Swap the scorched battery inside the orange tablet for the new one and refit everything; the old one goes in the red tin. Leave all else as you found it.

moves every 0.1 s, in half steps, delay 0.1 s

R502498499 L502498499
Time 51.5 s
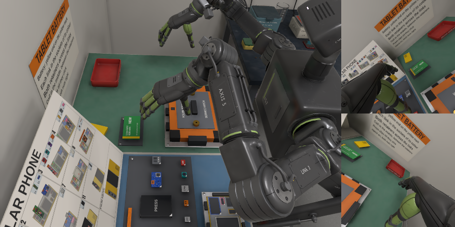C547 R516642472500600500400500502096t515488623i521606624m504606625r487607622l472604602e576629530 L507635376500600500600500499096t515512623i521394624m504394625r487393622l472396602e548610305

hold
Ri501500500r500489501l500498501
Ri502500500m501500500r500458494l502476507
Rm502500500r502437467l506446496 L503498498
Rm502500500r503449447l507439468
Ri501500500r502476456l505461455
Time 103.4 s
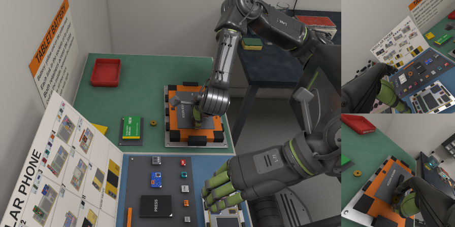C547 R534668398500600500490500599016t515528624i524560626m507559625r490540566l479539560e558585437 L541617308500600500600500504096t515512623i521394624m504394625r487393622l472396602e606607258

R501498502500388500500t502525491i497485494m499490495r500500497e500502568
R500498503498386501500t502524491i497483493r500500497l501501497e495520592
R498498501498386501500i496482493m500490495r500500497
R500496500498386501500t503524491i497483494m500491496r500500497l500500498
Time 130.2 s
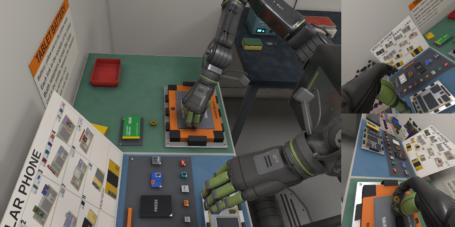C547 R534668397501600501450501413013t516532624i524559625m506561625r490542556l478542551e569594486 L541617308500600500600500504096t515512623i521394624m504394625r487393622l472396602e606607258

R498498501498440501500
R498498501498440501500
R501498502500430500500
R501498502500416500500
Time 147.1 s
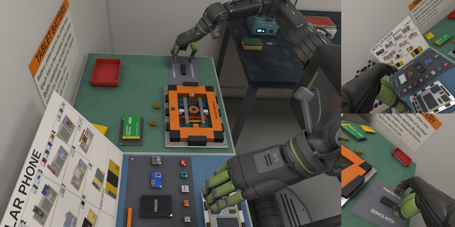C547 R526665481500600500400500496033t515523624i524571625m507571625r490540566l479540559e618618519 L541617308500600500600500504096t515512623i521394624m504394625r487393622l472396602e606607258

Rt500479502i496523502m498476477
Rt500470500i495529499m499476462
Rt500473497i494523496m498485461
Rm500494475
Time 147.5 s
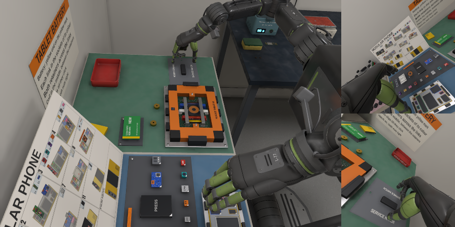C547 R526665481500600500400500496063t515495625i519601626m505545588r490540566l479540559e618618519 L541617308500600500600500504096t515512623i521394624m504394625r487393622l472396602e606607258

Ri498505498m501498487
Ri498504498
Rm501500496
hold
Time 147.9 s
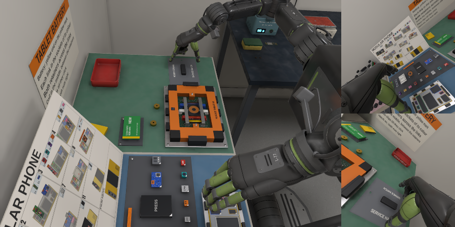C547 R526665481500600500400500496070t515488623i515601625m506543575r490540566l479540559e618618519 L541617308500600500600500504096t515512623i521394624m504394625r487393622l472396602e606607258

R502492496t500515501i499489500
R503480488t501517499i500489500
R505478474499500498500t500515497i500490499
R508488458500500497500t500511491i500490488
R511496449500500497500t501512484i501488482
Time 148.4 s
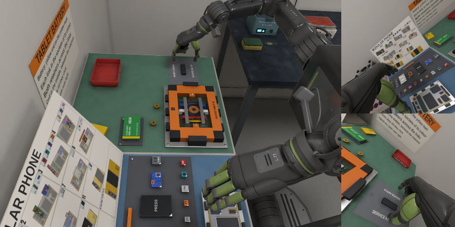C547 R527662477500600500400500496046t515505621i515589625m506543574r490540566l479540559e615617519 L541617308500600500600500504096t515512623i521394624m504394625r487393622l472396602e606607258

R511498446500500497500t501511486i501490484
R511498446500500497500t501511491i502491492
R512498443499500496500t500510497i501490499
R511498446499500496500t501512499i501488500e465472487
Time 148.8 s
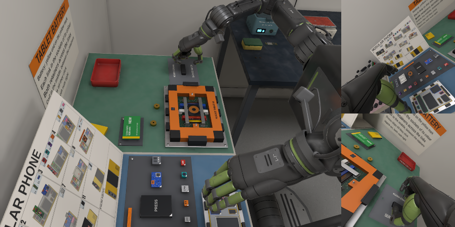C547 R529662465503600500400503497025t517519607i517574607m506543574r490540566l479540559e609613517 L541617308500600500600500504096t515512623i521394624m504394625r487393622l472396602e606607258

R511498446500500497500i501489500
R511498446500500497500t501505500i501495500
R513500445499500496500t500502500i500497500
R511498446500500497500t500498500i501497499
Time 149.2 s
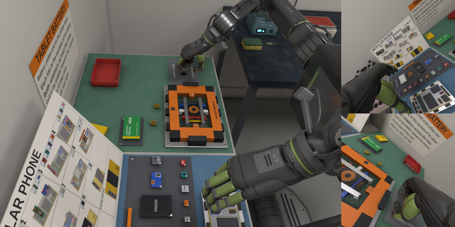C547 R531662453506600500400506497009t517530606i518563608m506543574r490540566l479540559e600608514 L541617308500600500600500504096t515512623i521394624m504394625r487393622l472396602e606607257

R511498446500500497500t501508495i503486493m500500498r500500498l500500498
R510498447500500497500t500503500i500499500m500501500r499500500l500499500
R511498446499500496500t501510497i501493497m500500499r500500499l500500499e458474472
R512498447t500498503i498507504m500500501r500500501l500500501e460470468
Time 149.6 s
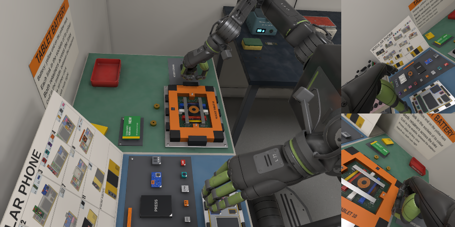C547 R533662441508600500400508497001t518534605i519556605m506544573r490540565l479539559e591603508 L541617308500600500600500504096t515512623i521394624m504394625r487393622l472396602e606607258

R512498447500500497500
R511498446500500497500
R511498446500500497500
R511498446499500496500
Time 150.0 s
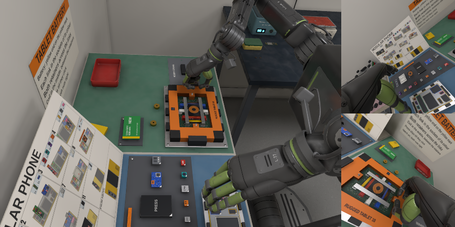C547 R536662429510599501401510497005t518533607i518561608m506544574r490540566l479539559e581597500 L541617308500600500600500504096t515512623i521394624m504394625r487393622l472396602e606607258

R512498447
R512498447500500497500
R512498447500500497500e463482453
R511500449499500496500e466480450
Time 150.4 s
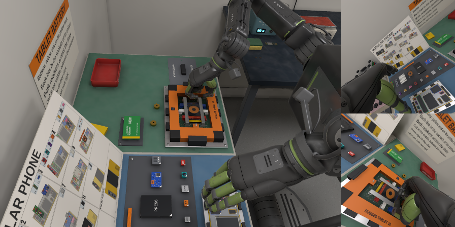C547 R538662417513599501401513497005t518532607i518561608m506544574r490540566l479539559e572594490 L541617308500600500600500504096t515512623i521394624m504394625r487393622l472396602e606607258

R511504449
R510516457500500497500
R508534474
R505538486
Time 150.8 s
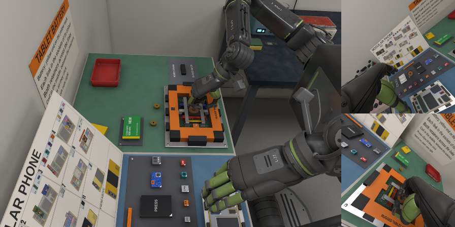C547 R540665406516599501401516497005t518532607i518561608m506544574r490540566l479539559e566593480 L541617308500600500600500504096t515512623i521394624m504394625r487393622l472396602e606607258

R503534498
R502522503
hold
R503500500
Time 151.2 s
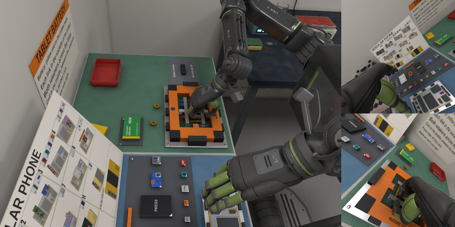C547 R540672405516599501401516497005t518532607i518561608m506544574r490540566l479539559e564596479 L541617308500600500600500504096t515512623i521394624m504394625r487393622l472396602e606607257

hold
hold
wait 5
R501498504
hold
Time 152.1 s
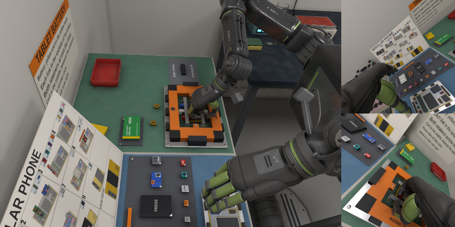C547 R541672405516599501401516497005t518532607i518561608m506544574r490540566l479539559e564596479 L541617308500600500600500504096t515512623i521394624m504394625r487393622l472396602e606607257

hold
hold
R502506503
R502516506
R502518506
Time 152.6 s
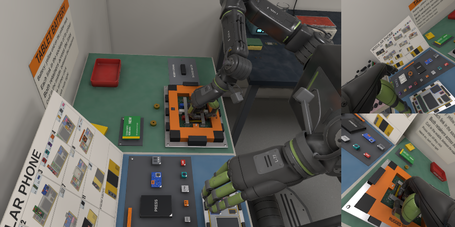C547 R540673406516599501401516497005t518532607i518561608m506544574r490540566l479539559e564598480 L541617308500600500600500504096t515512623i521394624m504394625r487393622l472396602e606607257

R502514503
R503506500
R503504500
hold
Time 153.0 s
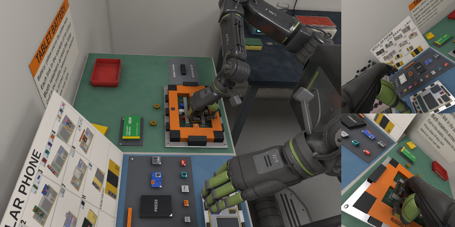C547 R541676406516599501401516497005t518532607i518561608m506544574r490540566l479539559e563599480 L541617308500600500600500504096t515512623i521394624m504394625r487393622l472396602e606607257

hold
Rt500505500i501495500
hold
Rt500500499i501495500
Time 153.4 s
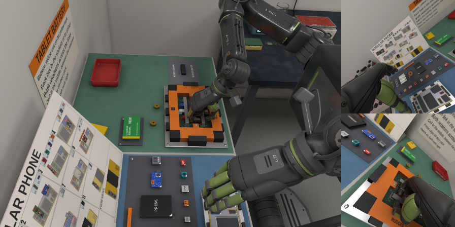C547 R541676406516599501401516497002t518534607i519558608m506544574r490540566l479539559e563599480 L541617308500600500600500504096t515512623i521394624m504394625r487393622l472396602e606607257

Rt500499499i500499499
Rt500504497i500495497m500500499r500500499l500500499
Rt501510495i501492495m500500497r500500497l500500497
Rt501513494i502489494l501500497
Rm500500497r500500497
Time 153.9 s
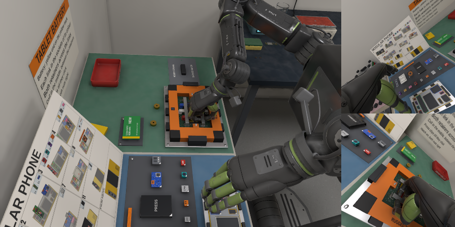C547 R541676406516599501401516497000t518535606i519556607m506544572r490540564l478539557e563599480 L541617308500600500600500504096t515512623i521394624m504394625r487393622l472396602e606607257

Rt501512494m500500497r500500497l501501498
R501498502i502489494m500500497l501501498
Rm500500497r500500497l500500498
Rm500500497r500500497l500500498
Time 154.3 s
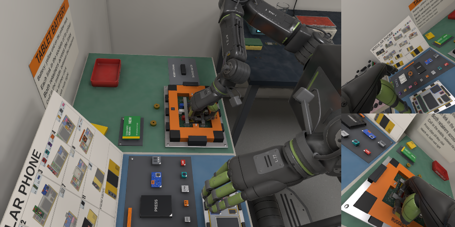C547 R541676406516599501401516497000t518535606i520556607m506544568r490540561l479540555e563599480 L541617308500600500600500504096t515512623i521394624m504394625r487393622l472396602e606607257

hold
Rm500500497r500501498l500501498
hold
hold
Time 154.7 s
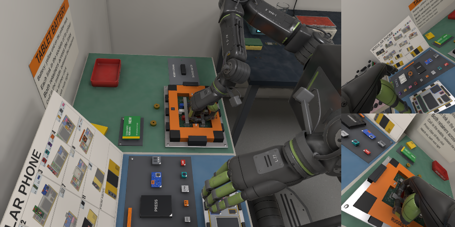C547 R541676406516599501401516497000t518535606i520556607m506544565r490540558l479541552e563599480 L541617308500600500600500504096t515512623i521394624m504394625r487393622l472396602e606607258

R501474502m500501498r499501499l500501499e508480501
R501454502
R502460499
Rt502512493r500501499
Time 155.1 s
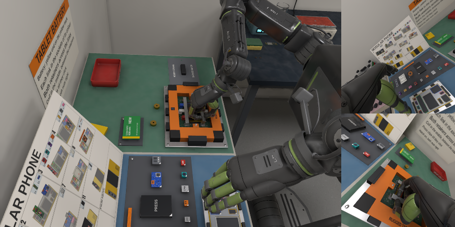C547 R540670406515599501401515497000t518535607i521555607m506545563r490541557l478542551e565595480 L541617308500600500600500504096t515512623i521394624m504394625r487393622l472396602e606607258

hold
hold
hold
hold
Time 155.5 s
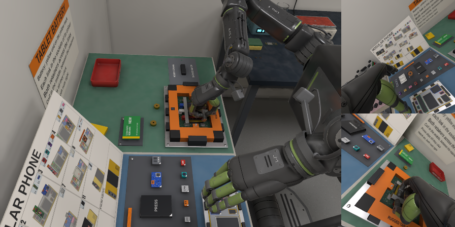C547 R541670406516599501401516497000t518535607i521555607m506545563r490542556l478542551e565595480 L541617308500600500600500504096t515512623i521394624m504394625r487393622l472396602e606607258

hold
R502476503t502510494i500493497r500501499
R498456504t501508495i499495498
R478444507t501507495i499496498
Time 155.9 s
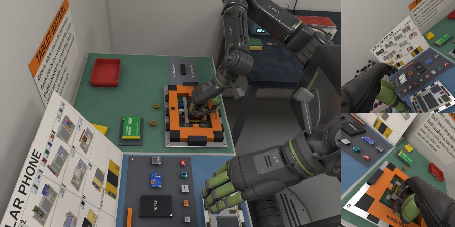C547 R540665406515599501401515497000t518535607i520555607m506545563r490543556l478542551e566593481 L541617308500600500600500504096t515512623i521394624m504394625r487393622l472396602e606607258

R453446514498500497500t502506496i500497499
R428466521496502495500t502506496i500498499e509498511
R408488525496502495500t502505497e497510502
R400498527496502495500e489518496
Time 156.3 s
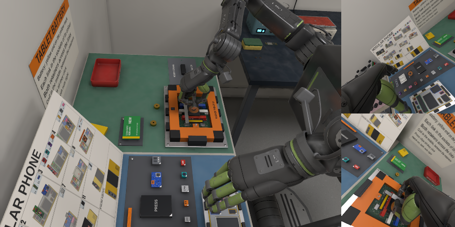C547 R525658410519598499402519498000t518535607i519555607m506545563r490543556l478542551e568593483 L541617308500600500600500504096t515512623i521394624m504394625r487393622l472396602e606607258

R401500529498502497500e484520489
R402500528498504497500i500499500e481520482
R403498525498504497500e476520473
R401498526496502495500t500504497m500500501r500500501e473520465
